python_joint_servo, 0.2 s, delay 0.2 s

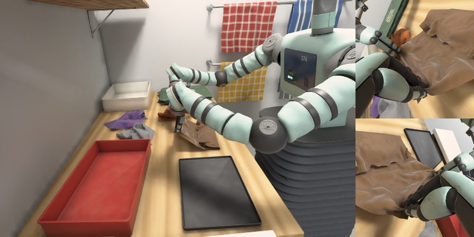R joints 51 38 -22 84 115 -104 -39, 548 -159 864, 19 5 -98, -20 98 1, 0, tips 11 36 104, 19 42 106, 3 36 104. L joints 66 25 -41 76 102 -86 -30, 556 -11 867, 19 -3 -98, 16 99 0, 0, tips 13 -33 105, 18 -42 105, 4 -40 106. Torso joints 211. Base. Camera 585 715 1258, -4 -90 -43, -100 6 -5
right.servo_j([0.889, 0.659, -0.383, 1.466, 1.999, -1.815, -0.673])
right.gripper.move(0.000)
right.move_thumb(0.011, 0.036, 0.104)
right.move_index(0.019, 0.042, 0.106)
right.move_middle(0.003, 0.036, 0.104)
left.servo_j([1.157, 0.432, -0.722, 1.328, 1.781, -1.495, -0.520])
left.gripper.move(0.000)
left.move_thumb(0.013, -0.033, 0.105)
left.move_index(0.018, -0.042, 0.105)
left.move_middle(0.004, -0.040, 0.106)
torso.move(0.211)
base.move(0.000, 0.000, 0.000)

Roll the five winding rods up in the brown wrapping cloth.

right.servo_j([0.872, 0.679, -0.370, 1.527, 2.003, -1.806, -0.661])
right.move_thumb(0.016, 0.062, 0.090)
right.move_index(0.015, 0.022, 0.095)
right.move_middle(0.004, 0.030, 0.100)
left.servo_j([1.146, 0.457, -0.720, 1.405, 1.756, -1.485, -0.487])
left.move_thumb(0.016, -0.063, 0.090)
left.move_index(0.016, -0.023, 0.095)
left.move_middle(0.004, -0.031, 0.100)
